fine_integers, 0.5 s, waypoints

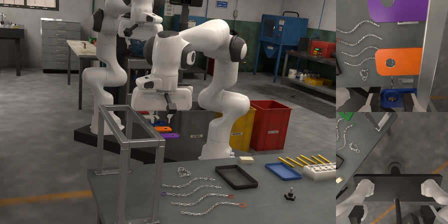R 405 67 472, 0 0 -100, 0 -100 0, 80. L 707 351 293, 0 0 -100, 72 -70 0, 32. Camera 1718 864 667, -86 -42 -29, -46 88 9
40482,6658,47208,-31415,-16,-4,8000,70747,35144,29324,-28909,-12260,19,3159

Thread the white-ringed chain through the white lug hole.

40479,6653,47202,-31418,-16,-3,8000,70514,35209,31197,-28908,-12262,20,3162
